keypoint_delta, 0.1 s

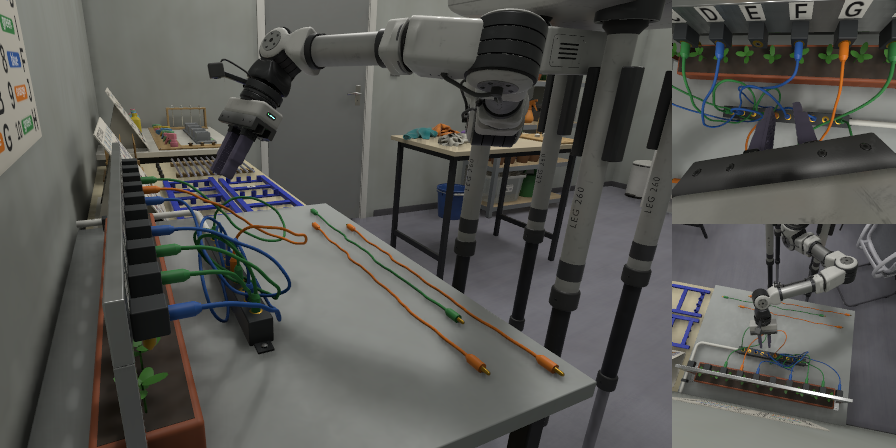R -184 158 713, -42 83 -36, -66 -1 75, 26. Base. Camera 370, 1 33 94, 100 -3 0

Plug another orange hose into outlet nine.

R552504474526500488514501475
